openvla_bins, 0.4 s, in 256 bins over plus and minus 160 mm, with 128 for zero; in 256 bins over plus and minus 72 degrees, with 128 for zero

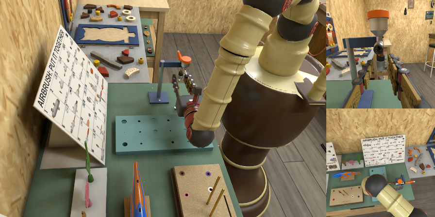R 68 -111 997, -17 -69 71, 98 -4 20, 34. Base. Camera 713, 10 -73 -68

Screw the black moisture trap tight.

124 128 128 123 161 159 67 128 128 128
